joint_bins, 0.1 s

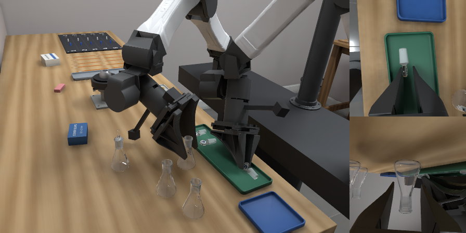R joints 34 53 70 56 29 -85, 380 66 43, -47 73 -49, -85 -52 4, 44. L joints 58 29 116 48 116 -23, 269 135 20, 26 40 -88, 95 4 30, 17. Camera 653 541 417, -39 -79 -47, -91 42 4

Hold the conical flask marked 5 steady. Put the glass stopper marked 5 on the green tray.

128 125 132 130 131 133 149 128 122 128 132 125 125 57
